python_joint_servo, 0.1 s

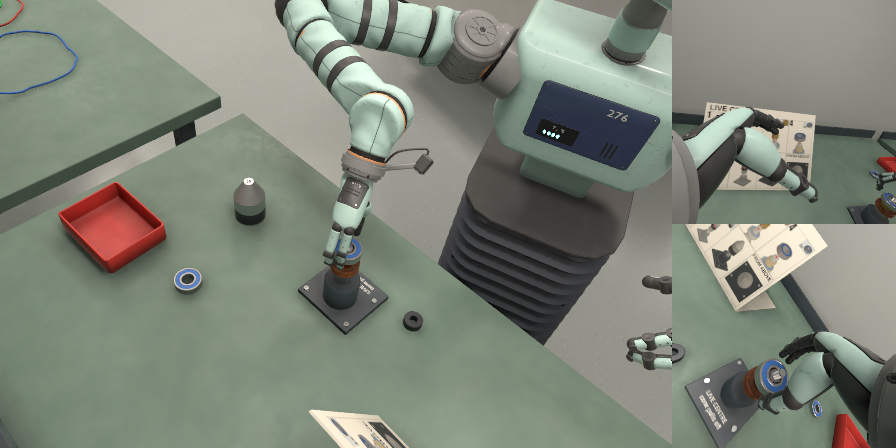R joints 80 88 -65 127 89 -80 89, 486 -261 145, 0 1 -100, 100 0 0, 58, tips 12 4 104, 20 75 106, 5 74 105. L joints 70 53 -18 102 101 -76 90, 563 96 348, 0 -84 -55, -100 5 -8, 81, tips 13 10 103, 18 -89 104, 3 -89 105. Torso joints 222. Base. Camera 993 -79 806, -61 -25 -75, -46 88 8
right.servo_j([1.400, 1.529, -1.131, 2.215, 1.546, -1.398, 1.556])
right.gripper.move(0.058)
right.move_thumb(0.012, 0.004, 0.104)
right.move_index(0.020, 0.075, 0.106)
right.move_middle(0.005, 0.074, 0.105)
left.servo_j([1.221, 0.918, -0.316, 1.776, 1.757, -1.334, 1.578])
left.gripper.move(0.081)
left.move_thumb(0.013, 0.010, 0.103)
left.move_index(0.018, -0.089, 0.104)
left.move_middle(0.003, -0.089, 0.105)
torso.move(0.222)
base.move(0.000, 0.000, 0.000)

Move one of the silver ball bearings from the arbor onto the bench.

right.servo_j([1.398, 1.527, -1.149, 2.220, 1.519, -1.384, 1.565])
right.move_middle(0.005, 0.075, 0.105)
left.servo_j([1.220, 0.919, -0.315, 1.779, 1.757, -1.334, 1.580])
